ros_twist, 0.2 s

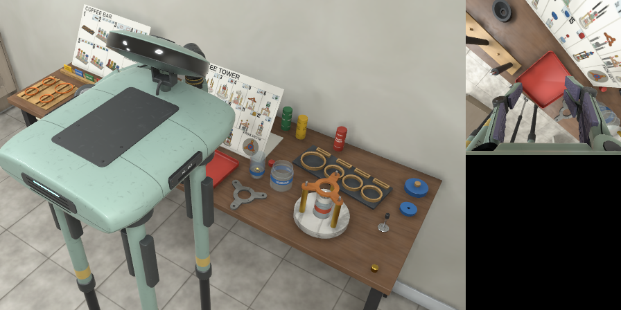R 496 172 206, 0 -2 -100, 73 -68 1, 76. Base. Camera -608 -697 1253, 63 40 -66, 55 -83 2

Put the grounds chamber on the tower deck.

twist: {linear: {x: -0.005, y: 0.279, z: -0.018}, angular: {x: 0.02, y: 0.02, z: 0.14}}
gripper: {position: 0.076}
cmd_vel: {linear: {x: 0.000, y: 0.000}, angular: {z: 0.00}}
